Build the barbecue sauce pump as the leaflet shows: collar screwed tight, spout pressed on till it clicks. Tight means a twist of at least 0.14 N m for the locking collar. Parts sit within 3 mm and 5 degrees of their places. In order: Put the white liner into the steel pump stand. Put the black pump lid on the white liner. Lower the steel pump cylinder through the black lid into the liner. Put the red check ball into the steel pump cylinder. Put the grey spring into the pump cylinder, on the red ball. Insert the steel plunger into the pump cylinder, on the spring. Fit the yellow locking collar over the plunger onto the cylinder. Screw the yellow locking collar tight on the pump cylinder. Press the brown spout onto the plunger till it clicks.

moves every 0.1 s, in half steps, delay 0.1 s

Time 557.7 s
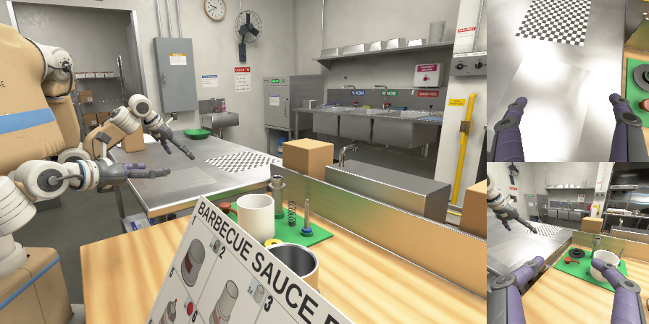C516 R441549416556520580582500443075t500454646i500545646e357554329 L436564514538583540573500431126t500575646i500426647e361553472

B499502452
B499503443
B499503435
B500504428
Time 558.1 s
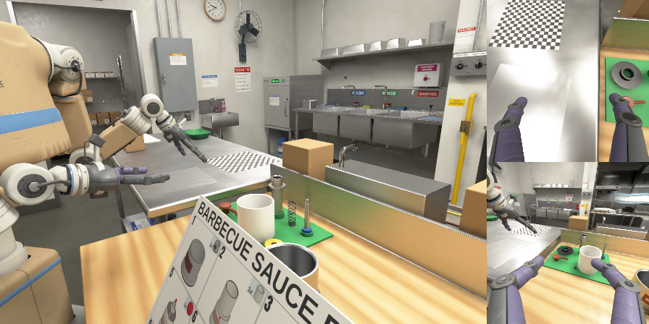C516 R444549405566520572573500432075t500454646i500545646e349554330 L452564503543583535563500422126t500575646i500426647e372553472

B500504425
B500504421
B499503420
B499503422
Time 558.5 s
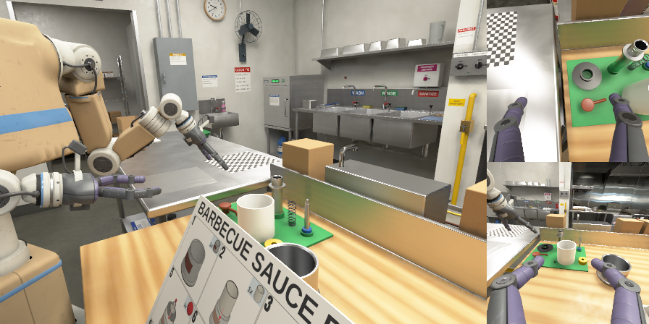C516 R446549388579521558559500419075t500454646i500545646e337554334 L473564483549583526547500412126t500575646i500426647e390553467

B499503424
B500504430
B500503437
B500503445
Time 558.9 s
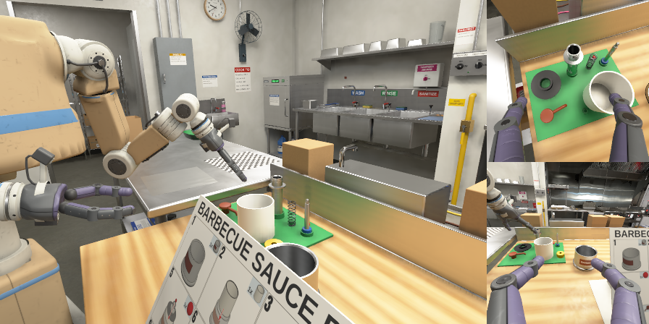C516 R443549369590520538539500408075t500454646i500545646e325554340 L491564455554583514525500403126t500575646i500426647e407553459

B499502455
B499501466
B500501478
B500501489
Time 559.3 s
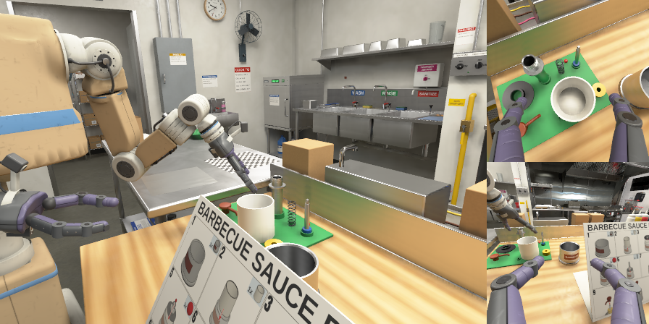C516 R440549356595520524525500403075t500454646i500545646e319554346 L500564434555583506510500401126t500575646i500426647e416553451

hold
hold
hold
hold
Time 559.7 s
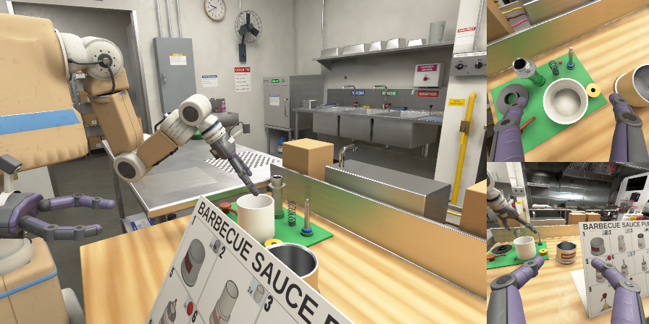C516 R439549354596520521522500402075t500454646i500545646e318554347 L502564430555583504507500400126t500575646i500426647e417553450

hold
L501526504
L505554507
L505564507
